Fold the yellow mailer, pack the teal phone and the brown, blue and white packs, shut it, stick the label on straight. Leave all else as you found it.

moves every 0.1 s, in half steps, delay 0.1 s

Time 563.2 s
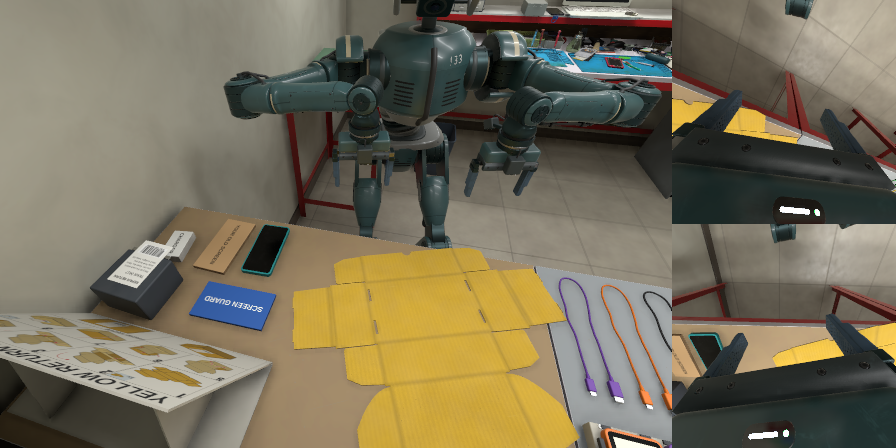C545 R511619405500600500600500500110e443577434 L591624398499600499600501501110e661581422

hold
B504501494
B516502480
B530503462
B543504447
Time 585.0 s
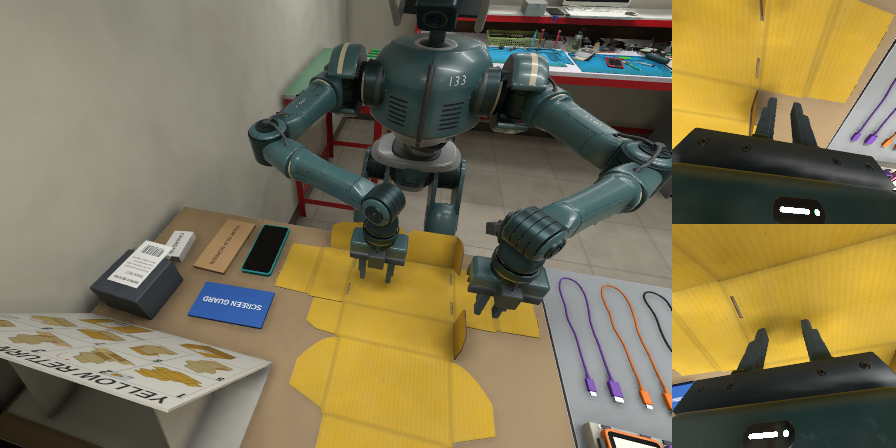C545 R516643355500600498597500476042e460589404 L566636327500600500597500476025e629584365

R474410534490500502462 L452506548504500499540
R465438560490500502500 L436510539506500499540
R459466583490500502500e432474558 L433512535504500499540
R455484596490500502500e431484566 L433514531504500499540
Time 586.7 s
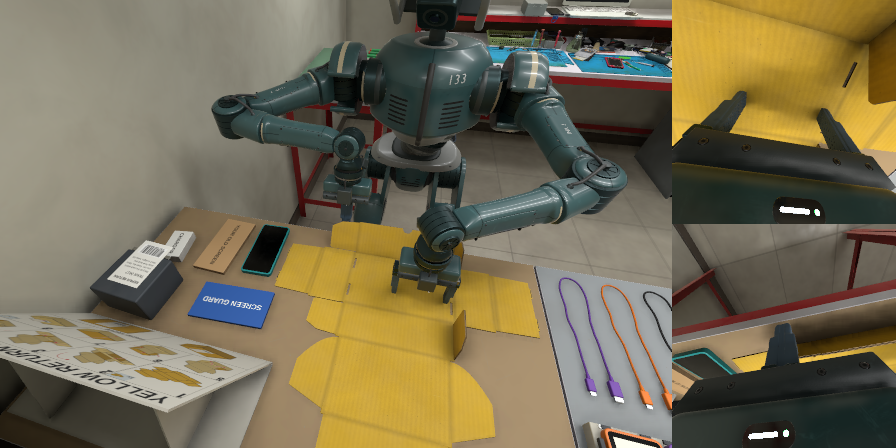C545 R500644393495598480597500476000e433588432 L540650344501600505597500476099e611592363

hold
hold
R499500496
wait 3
R491482473498500500500 L500520498
R484464450496500501500 L500522498
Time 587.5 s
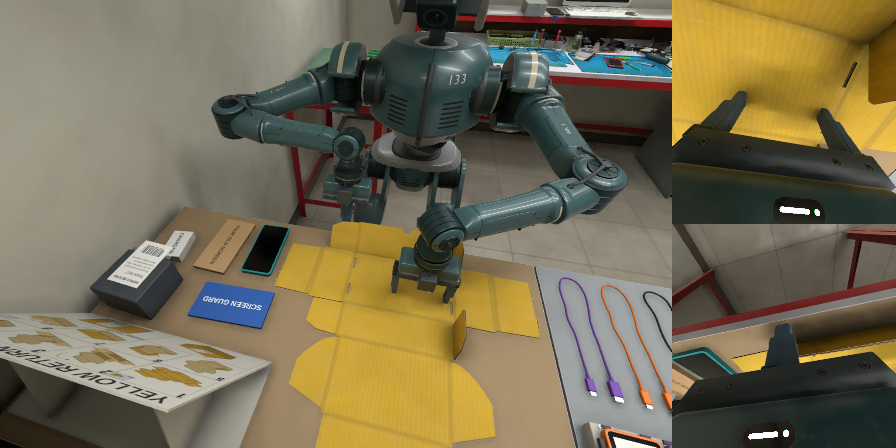C545 R500644393495598480597500476000e433588431 L540650344501600505597500476099e611592363

R480462437 L500524498
R482474438
R488486439e514482479
R499492443e515486475
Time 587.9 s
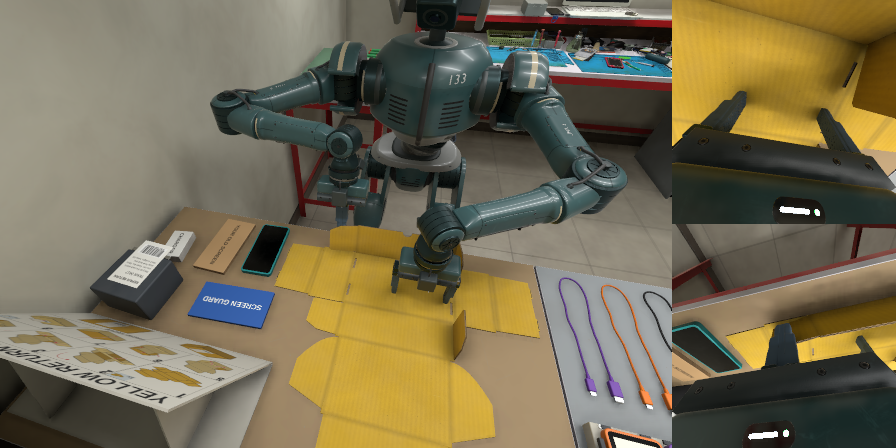C545 R497637382495597478597500476000e434584430 L540650344501600504597500476099e611592363

R514494446e526492464
R525496450e531500459
R535498461
R544504473
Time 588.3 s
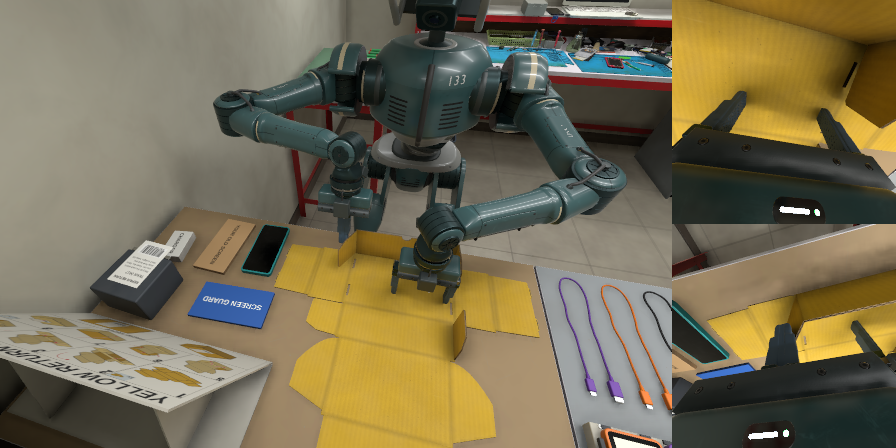C545 R499635372495598478597500476000e438582423 L540650344501600504597500476099e611592363

R551508490
R558510503
R559518519500500500500
R554526528
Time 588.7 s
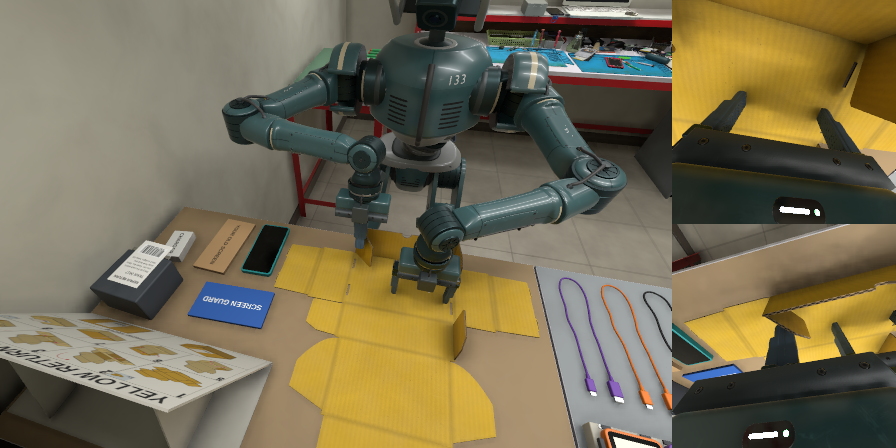C545 R509636369495597478597500476000e445583415 L540650344501600504597500476099e611592363

R540528529
R525522522
R511514512
R500506500
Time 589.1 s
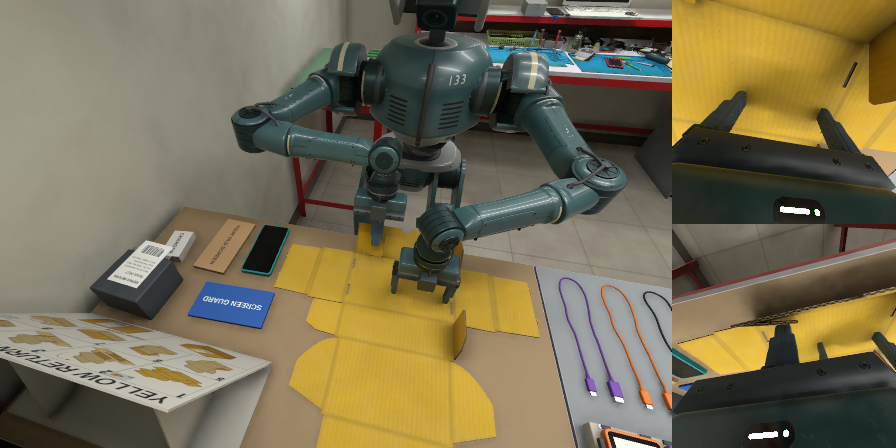C545 R518641375494597478597500476000e450586411 L540650344501600504597500476099e611592363

R483488485
R463472475
R443468478
R431472493
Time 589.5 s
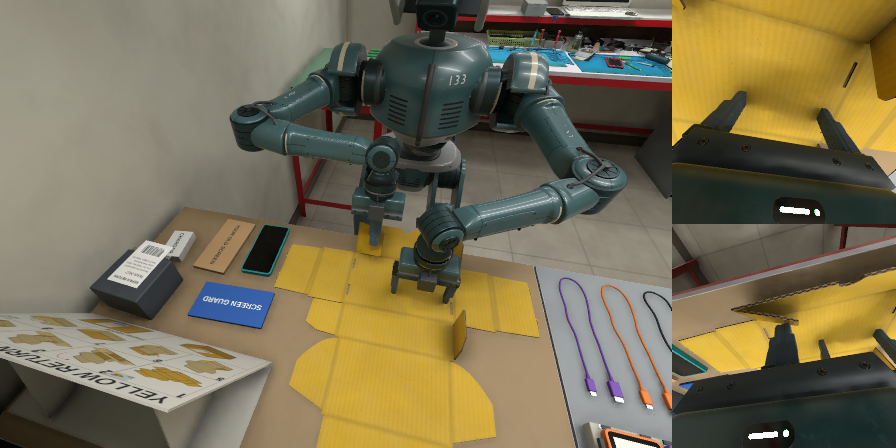C545 R515638373494597478597500476000e448584413 L540650344501600504597500476099e611592363

R432482519
R436492537
R431506522506500499500
R422518489512500498500
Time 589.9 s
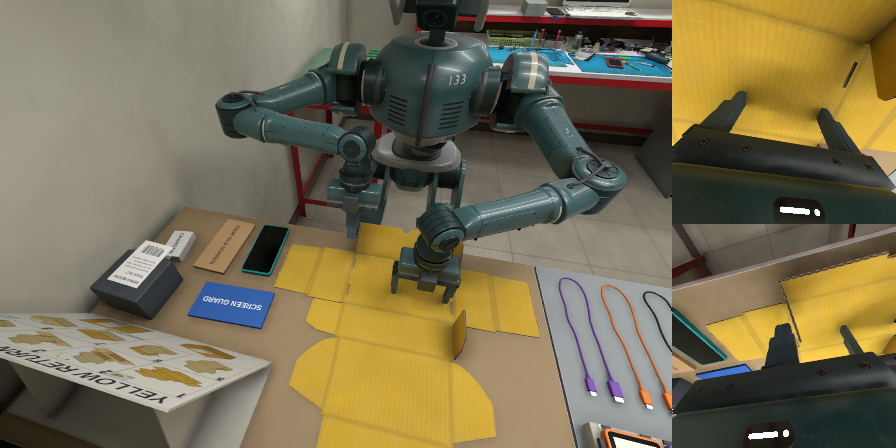C545 R502634377495597478597500476000e438582424 L540650344501600504597500476099e611592363

R431522450514500497500
R449520424512500500500
R461516412512500500500
R461516412512500498500
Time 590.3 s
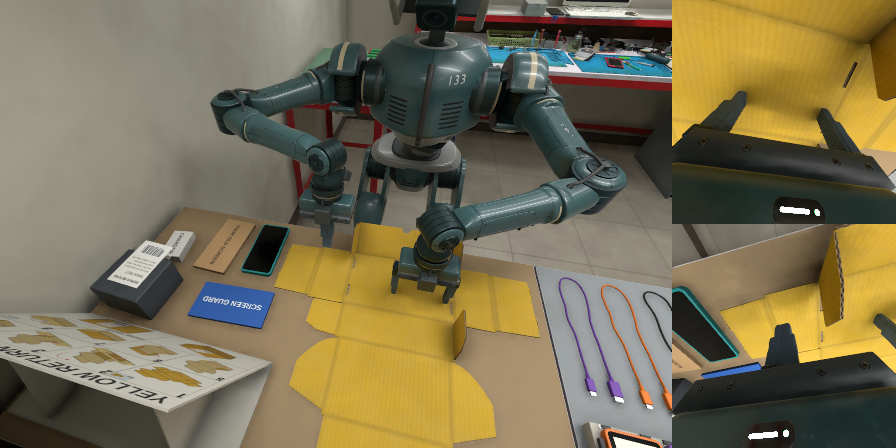C545 R489637369497599486597500476000e435584428 L540650344501600504597500476099e611592363

R461514412512500498500
R462516410512500498500
R463520412512500498500
R464526419510500498500
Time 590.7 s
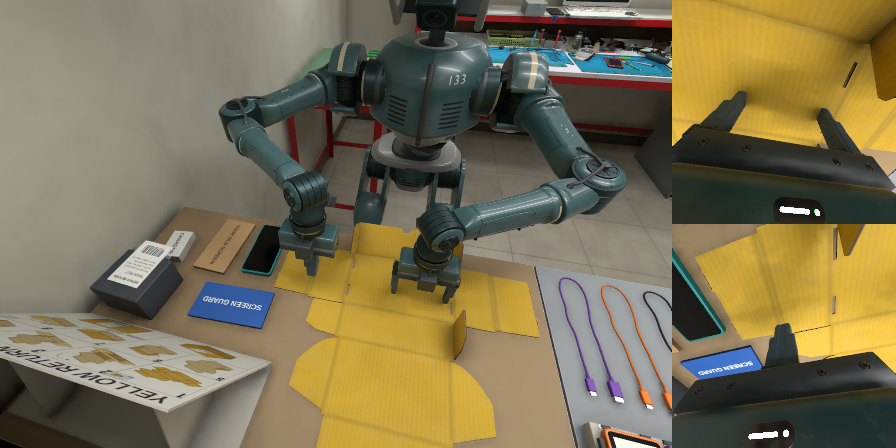C545 R481639351499600495597500476000e443585418 L540650344501600504597500476099e611592363

R477538445506500501500
R491548473
R496546491
R497536496500500500500
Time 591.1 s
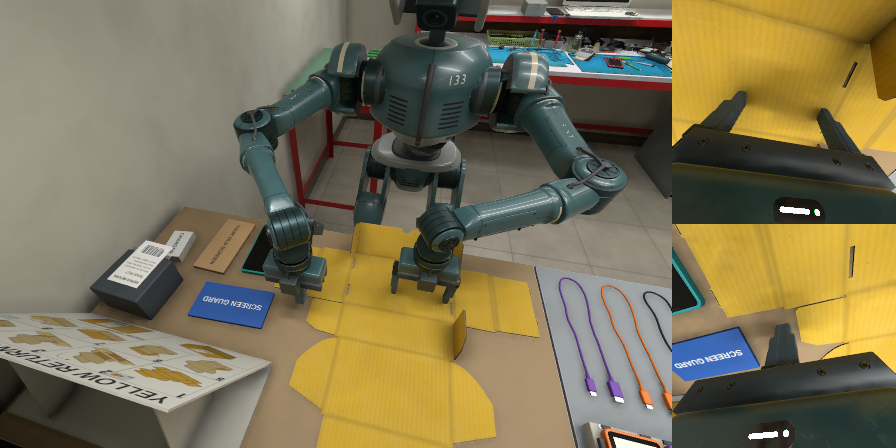C545 R476646340500600500597500476000e451588410 L540650344501600504597500476099e611592363

R500520498
hold
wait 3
R506504489
R513500483
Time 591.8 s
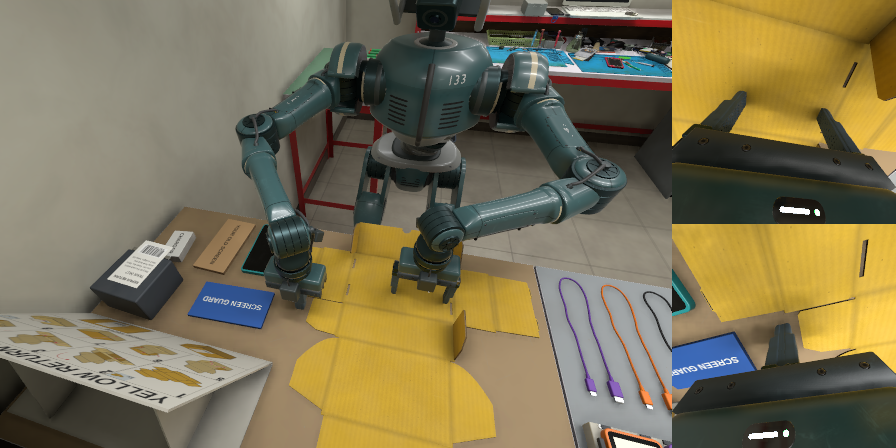C545 R475650340500600500597500476000e452590410 L540650344501600504597500476099e611592363

R519500482
R516500489
R511500494
hold
